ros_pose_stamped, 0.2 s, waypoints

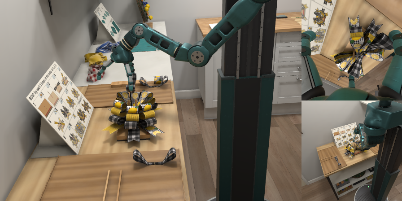R -74 -557 1062, 1 -17 -99, -3 99 -17, 148, tips 0 -95 144, 84 49 144, -85 49 144. Base. Camera 1365 -353 1633, -90 -5 -42, -2 100 -7
pose: {position: {x: -0.0743, y: -0.5570, z: 1.0616}, orientation: {x: -0.013, y: 0.996, z: -0.084, w: 0.003}}
gripper: {position: 0.1478}
thumb: {thumb_x: 0.0000, thumb_y: -0.0949, thumb_z: 0.1445}
index: {index_x: 0.0844, index_y: 0.0487, index_z: 0.1441}
middle: {middle_x: -0.0847, middle_y: 0.0489, middle_z: 0.1445}
base: {forward: 0.0000, left: 0.0000, turn_left: 0.000}

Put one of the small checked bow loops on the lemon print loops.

pose: {position: {x: -0.0740, y: -0.5569, z: 1.0618}, orientation: {x: -0.017, y: 0.996, z: -0.083, w: 0.003}}
thumb: {thumb_x: 0.0000, thumb_y: -0.0948, thumb_z: 0.1443}
index: {index_x: 0.0764, index_y: 0.0447, index_z: 0.1482}
middle: {middle_x: -0.0771, middle_y: 0.0441, middle_z: 0.1486}
base: {forward: 0.0061, left: 0.0000, turn_left: 0.000}
